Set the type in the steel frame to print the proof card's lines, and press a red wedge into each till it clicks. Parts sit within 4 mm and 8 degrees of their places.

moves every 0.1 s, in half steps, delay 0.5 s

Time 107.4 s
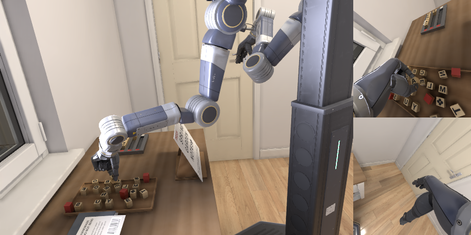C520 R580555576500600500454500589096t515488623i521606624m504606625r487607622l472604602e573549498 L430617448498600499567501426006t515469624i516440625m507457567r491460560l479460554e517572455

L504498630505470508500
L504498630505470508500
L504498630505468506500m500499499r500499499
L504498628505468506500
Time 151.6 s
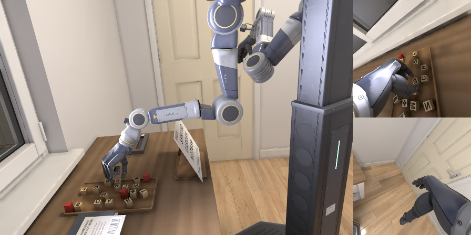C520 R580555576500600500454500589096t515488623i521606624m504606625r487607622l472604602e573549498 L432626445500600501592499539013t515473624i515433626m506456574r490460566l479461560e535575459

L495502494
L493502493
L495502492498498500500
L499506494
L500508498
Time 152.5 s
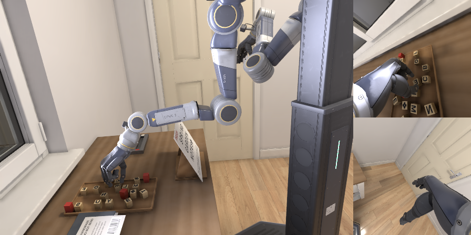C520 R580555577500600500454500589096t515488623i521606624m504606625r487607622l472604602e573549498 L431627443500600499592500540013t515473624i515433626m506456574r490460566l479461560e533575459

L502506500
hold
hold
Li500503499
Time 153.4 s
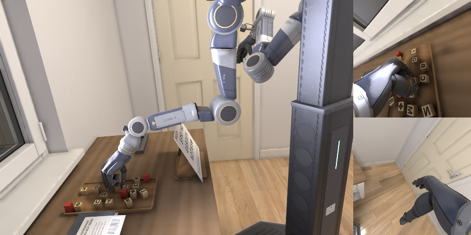C520 R580555577500600500454500589096t515488623i521606624m504606625r487607622l472604602e573549498 L431631443500600499592500540013t515473624i515433626m506456574r490460566l479461560e533574459

Lt501485495i502515494m500500497r500500497
L502486500t501484495m500500497r500500497l501500497
L502466500500502502500t502484495i503514495m500500497r500500497
L503444516500506502500m500500497r500500497l501500498
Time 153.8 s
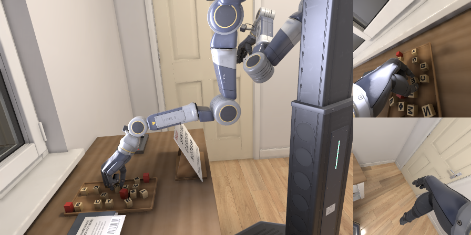C520 R580555577500600500454500589096t515488623i521606624m504606625r487607622l472604602e573549498 L431631443500600499592500540008t515470625i516438626m506456574r490460566l479461560e533574459

L504430542500510504500i502514495m500500497r500500497l500500498
L503442576500512504500m500500497r500500497l500500498
L502468602500514504500
L501486616501516506500m500500497r500499497l500499498
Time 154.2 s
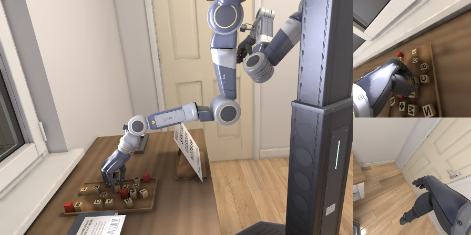C520 R580555577500600500454500589096t515488623i521606624m504606625r487607622l472604602e573549498 L431628444500600499592501539006t515469624i516440625m506456571r490460563l479461556e533575459

L503496622501516506500
L503500622499516506500m500500497l500499498
L501498620499516506500
L501498620501516506500m500499498r500499499l500499499
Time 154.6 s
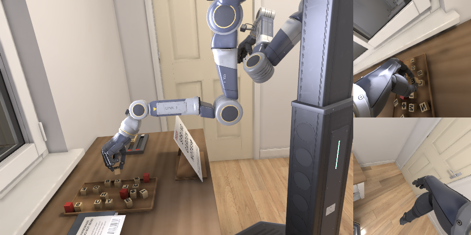C520 R580555577500600500454500589096t515488623i521606624m504606625r487607622l472604602e573549498 L431617459497600499595503531006t515469624i516440625m506456567r490460559l479460554e535575459

L501498622501516506500
L503498622499516506500
L503498620499516506500r499499499e454492528
L503504616499516506500
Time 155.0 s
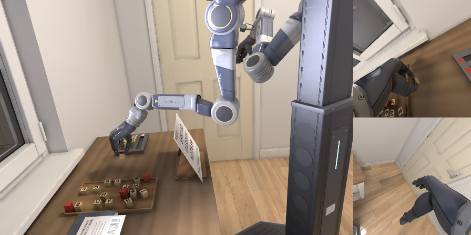C520 R580555577500600500454500589096t515488623i521606624m504606625r487607622l472604602e573549498 L431617486492600499598508519006t515469624i516440625m506456564r490459557l478459552e533574459

L502514606498514504500
L503524580500512504500
L504532544500508504500
L503528516
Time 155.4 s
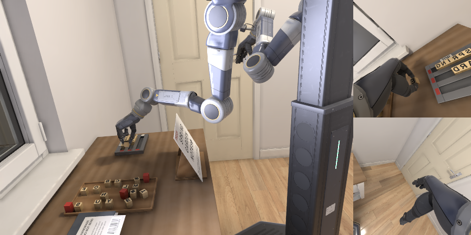C520 R580555577500600500454500589096t515488623i521606624m504606625r487607622l472604602e573549498 L430617513488599499599512507007t515469624i516440625m506455563r490458556l478458551e524573465

hold
hold
hold
hold
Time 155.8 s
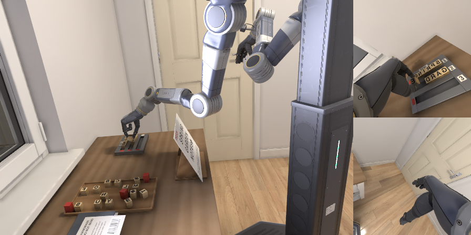C520 R580555577500600500454500589096t515488623i521606624m504606625r487607622l472604602e573549498 L430622530485599499599515498007t515469624i516440625m506455563r490458556l478458551e518571471

L502502498500502500500
L500506498
L500508498500504500500
L500508500
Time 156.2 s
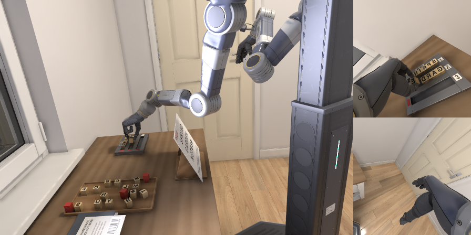C520 R580555576500600500454500589096t515488623i521606624m504606625r487607622l472604602e573549498 L430624531484599499599516498007t515469624i516440625m506455563r490458556l478458551e518571472

L502510502
L502508502
L502506502
L502506500
L504502500
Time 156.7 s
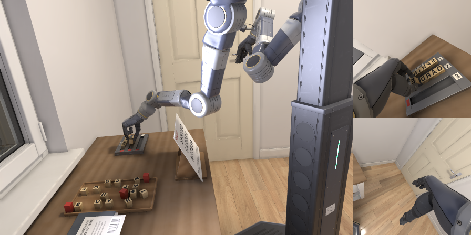C520 R580555577500600500454500589096t515488623i521606624m504606625r487607622l472604602e573549498 L430625531485599500599515496007t515469624i516440625m506455563r490458556l478458551e518571471

L506500499500500498500
L502502500499500490500
L496504500499500484500
L494506501500500480500
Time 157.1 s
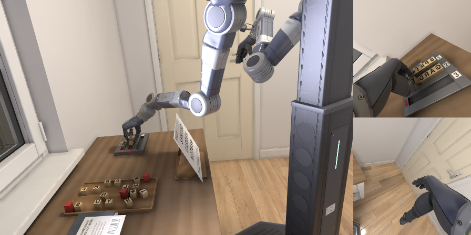C520 R580555577500600500454500589096t515488623i521606624m504606625r487607622l472604602e573549498 L430628531485599500599515496007t515469624i516440625m506455563r490458556l478458551e517571472

L494506501500500482500
L496504504499500490500
L501502506500500496500
L503502506
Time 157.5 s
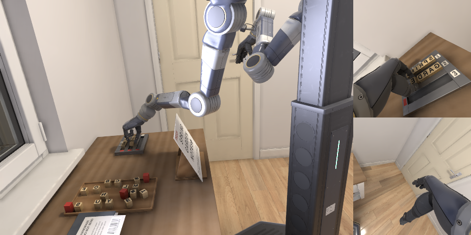C520 R580555577500600500454500589096t515488623i521606624m504606625r487607622l472604602e573549498 L430629531488599500599512496007t515469624i516439625m506455563r490458556l478458551e516570472

Lt503484495i502514496r500499500
hold
hold
L502498500
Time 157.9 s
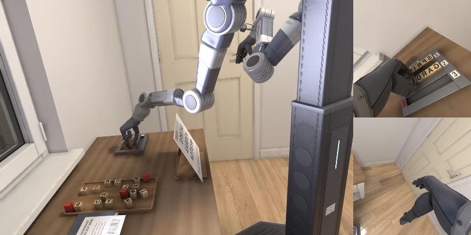C520 R580555577500600500454500589096t515488623i521606624m504606625r487607622l472604602e573549498 L429630532500600499600500496007t515469624i516440625m506455563r490458556l478458551e512568476

hold
hold
L502500500
L502498500
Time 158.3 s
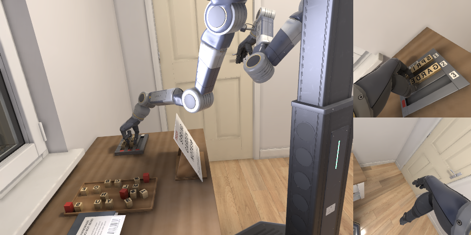C520 R580555576500600500454500589096t515488623i521606624m504606625r487607622l472604602e573549498 L429630532500600499600500496007t515469624i516440625m506455563r490457556l478458551e511568476

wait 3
Lt503485495i502513495
Lt501493498i501506498
Lt500501500i500499500
Lt500502500i500498500
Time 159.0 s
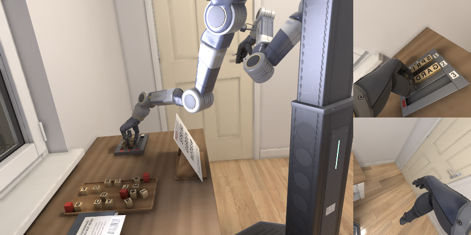C520 R580555577500600500454500589096t515488623i521606624m504606625r487607622l472604602e573549498 L429630532500600499600500496007t515469624i515440626m506455563r490457556l478458551e511568476

Lt500502500i499497500
Lt500503500i499497500
hold
Lt501501500i500497500
L502498498t501499500i500497500
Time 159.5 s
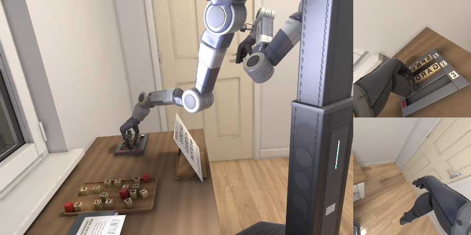C520 R580555577500600500454500589096t515488623i521606624m504606625r487607622l472604602e573549498 L429630532500600499600500496010t515471624i515438626m506455563r490457556l478458551e511568476

L502486498500498500500t500499500i499496501
L502468496500494500500
L499454472500482500500i500497500m500500501r500500501l500500501
L497450430500466500500i500500499m500500503r500500503l500501503
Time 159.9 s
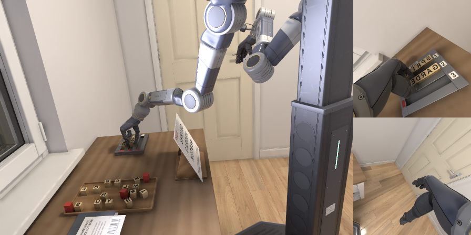C520 R580555577500600500454500589096t515488623i521606624m504606625r487607622l472604602e573549498 L429630533500600499600500496012t515474624i515437625m506455563r490457556l478458551e511568476

L494464394500454500500m500501507r500501504l500501503
L492484376500450502500i500501500m500501504r500500504l501502505
L492496370500450500500m500502505r500502505l500501503
L492498368498448500500m500501504l500500503
